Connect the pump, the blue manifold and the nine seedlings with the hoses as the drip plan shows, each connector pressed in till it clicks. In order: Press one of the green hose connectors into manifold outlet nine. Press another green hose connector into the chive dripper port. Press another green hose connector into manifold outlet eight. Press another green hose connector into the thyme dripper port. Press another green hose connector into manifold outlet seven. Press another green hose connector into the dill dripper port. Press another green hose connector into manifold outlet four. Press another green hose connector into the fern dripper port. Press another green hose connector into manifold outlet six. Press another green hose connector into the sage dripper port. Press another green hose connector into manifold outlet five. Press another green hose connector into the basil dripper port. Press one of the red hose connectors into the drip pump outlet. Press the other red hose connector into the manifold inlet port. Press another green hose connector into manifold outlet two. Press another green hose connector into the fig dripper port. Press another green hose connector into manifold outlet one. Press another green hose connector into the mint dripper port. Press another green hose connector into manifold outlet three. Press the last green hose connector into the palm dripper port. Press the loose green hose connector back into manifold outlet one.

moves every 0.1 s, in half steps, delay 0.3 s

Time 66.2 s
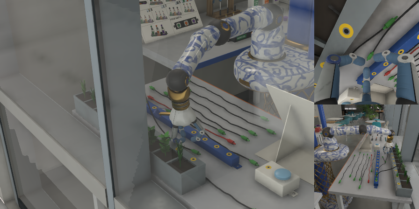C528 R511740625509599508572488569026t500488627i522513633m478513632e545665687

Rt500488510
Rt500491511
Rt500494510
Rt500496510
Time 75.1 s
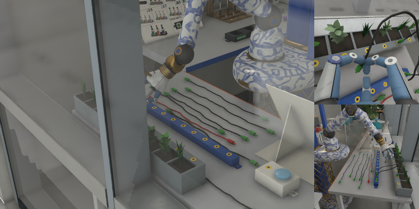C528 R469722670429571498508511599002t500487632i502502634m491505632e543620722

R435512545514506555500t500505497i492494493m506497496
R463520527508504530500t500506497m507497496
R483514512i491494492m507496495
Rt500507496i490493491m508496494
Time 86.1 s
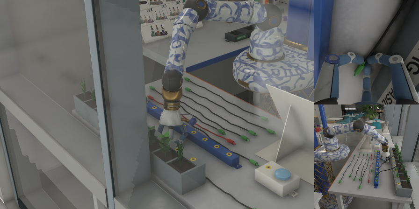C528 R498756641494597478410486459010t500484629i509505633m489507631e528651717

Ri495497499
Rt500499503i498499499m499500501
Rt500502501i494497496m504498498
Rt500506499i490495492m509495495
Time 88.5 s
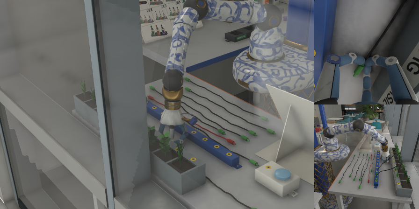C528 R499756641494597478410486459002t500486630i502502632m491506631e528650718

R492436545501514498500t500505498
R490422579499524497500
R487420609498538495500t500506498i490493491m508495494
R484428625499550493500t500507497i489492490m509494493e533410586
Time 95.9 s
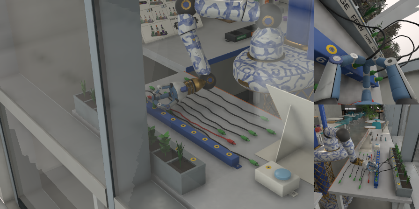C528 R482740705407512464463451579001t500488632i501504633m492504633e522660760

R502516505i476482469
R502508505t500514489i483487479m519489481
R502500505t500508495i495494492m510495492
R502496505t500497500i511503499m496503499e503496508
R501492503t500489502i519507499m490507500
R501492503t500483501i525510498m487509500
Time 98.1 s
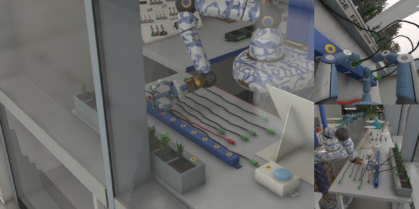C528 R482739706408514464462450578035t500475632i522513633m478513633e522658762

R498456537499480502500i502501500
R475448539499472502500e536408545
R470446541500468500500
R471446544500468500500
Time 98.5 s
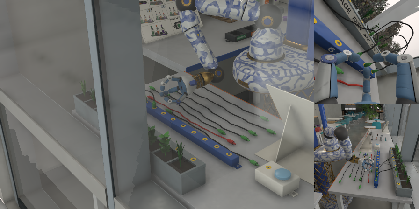C528 R491736709408514464462450578034t500475632i521512632m478513633e523655764

R472446542500468500500
R470446541500470500500
R470446541502470501500
R479462530502478501500
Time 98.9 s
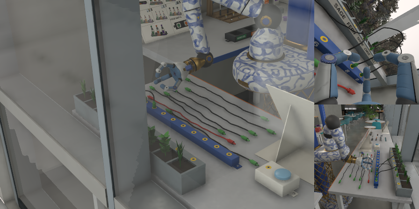C528 R486724718418513444446450568035t500474632i522513632m478513633e532637772

hold
R497498501
hold
hold
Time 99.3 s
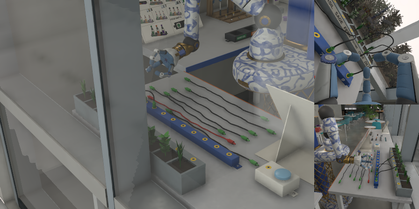C528 R482715725430514430434450556035t500474632i523513632m478513633e540625775

R500498491498498499500
R497496468497488497500
R498494433496474494500e485500465
R499494396494458489500e478502439
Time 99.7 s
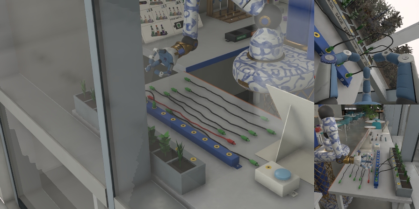C528 R481714726431514429433450555035t500474632i523513632m478513633e540625775

R509494361497444483500e474502418
R523494336503434479500e478502400
R537496323511428476500e483500384
R550500320522426475500e493502376
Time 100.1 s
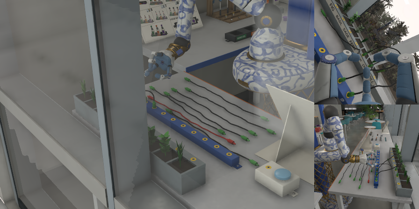C528 R481713709450514415420456540035t500474632i523513632m478513633e537625768

R561504325534430478500e505500370
R567504335541438484500e517500371
R566502352544450491500
R560500371542460500500
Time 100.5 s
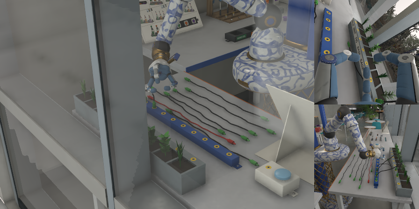C528 R491713672501529404405470489035t500474632i523513632m478513633e534626746

R551496394536472503500
R538494418528482506500
R525494446519488507500
R513496473
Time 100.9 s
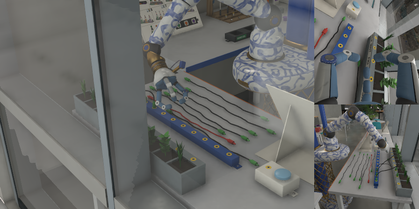C528 R505714643534554423415483451035t500474632i523513632m478513633e538626721

hold
R500498500500500500500
hold
hold
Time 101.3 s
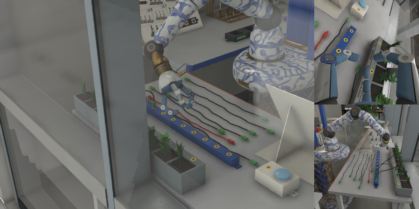C528 R510714633538564432419487443035t500474632i523513632m478513633e543626710

R500526500t500495500i504502500m496502499
R500552500t500491504i509505506m491505505
R500566500t500488509i513507511m486508511
R500560500t500483513i515509513m487507512
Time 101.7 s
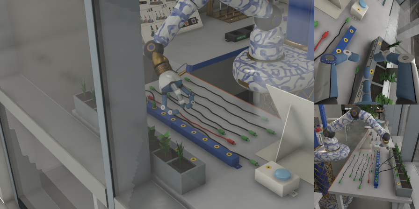C528 R510713633538564433419487443035t500474632i523513632m478513633e544626710

R500538500t500481510i516509509m484509509
R500514500t500482505i516509504m484509504
Rt500483501i516509501m483510502
Rt500481500i516509500m483510500
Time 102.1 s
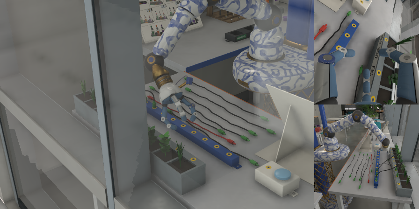C528 R510726633538563433419487443069t500458644i538522644m463521644e540633709

Rt500482500i516509500m484510500
Rt500483501i516509500m484509500
Rt500486500i512507500m488507500
hold
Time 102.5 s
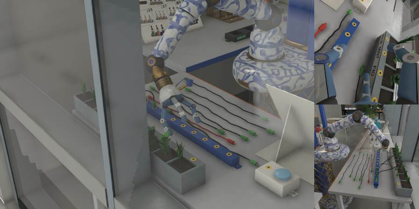C528 R510727633538563432419487443114t500435647i557532647m443533647e539634709

hold
hold
hold
hold
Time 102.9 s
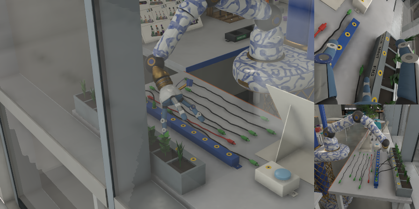C528 R510727633537564432419487443142t500418647i571541647m429541647e539634709

hold
R499528493499500502500
R497554488
R494558489
R496544494
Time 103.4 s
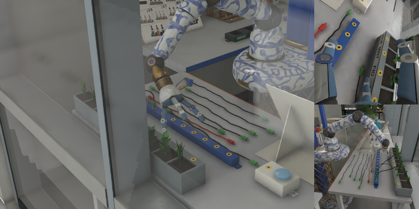C528 R510727633537564432419487443142t500418647i571541647m429541647e539634709

R498530499
R498520499
R499512502
R503506503
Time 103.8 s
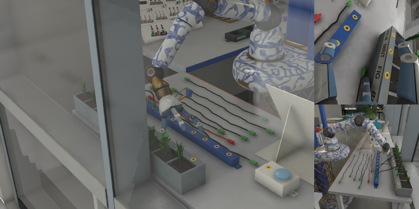C528 R509737631537564432419486443142t500418647i571541647m429541647e536642707

R506502505
R509500504
R512500508
R515500511
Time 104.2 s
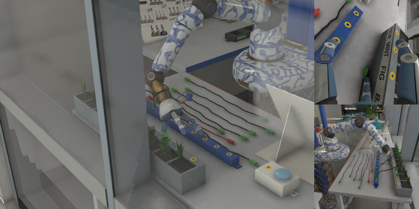C528 R509740631537564432419486443142t500418647i571541647m429542647e535644707

R522500515m500498500
R527500519
R528500520
R525500518m499499499
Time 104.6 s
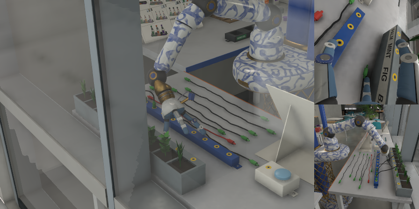C528 R511740632537564432419486443142t500418647i571541647m429542647e536642708

R520500514
R513498510
R505486504m499501500
R498478499m499501500
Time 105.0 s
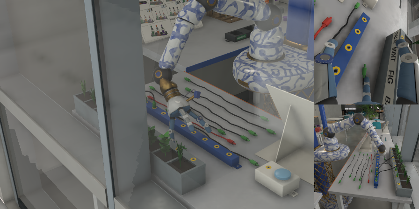C528 R517741636536564432419486443142t500418647i571541647m430540647e537638710

R497482497
hold
R500498500
hold
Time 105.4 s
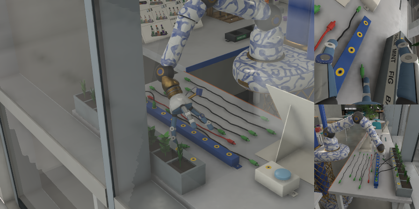C528 R518738637537564432419486443142t500418647i571541647m429541646e537635711

hold
hold
R498496499507506494500t500506500i495497500m506497501
R495492497517516488500t500511500i490495500m511494501
R492484498530532478500t500511499i491495499m511494500
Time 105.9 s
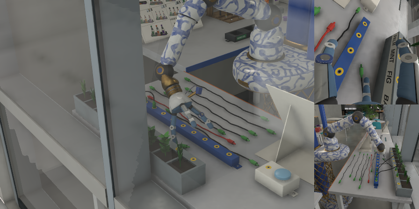C528 R518737637537564432419486443142t500418647i571541647m428541646e538635711

R490478498542544471500t500509499i491495499m509495499
R490472498551554466500t500507499i491495499m508495499
R489468495553560467500t500506500i490494500m509494500
R489466495554566470500t500506500i489494500m510494500
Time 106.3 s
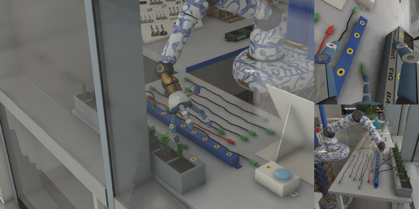C528 R517736637535568435412499452128t500428647i562536647m438536647e540633708

R491466496552568473500t500506500i489494500m511494500
R489470495548570476500t500507500i489494500m510494500
R489474495547570480500t500508501i489494500m510494500
R486480496545572483500t500509500i490494495m511494495e548508454
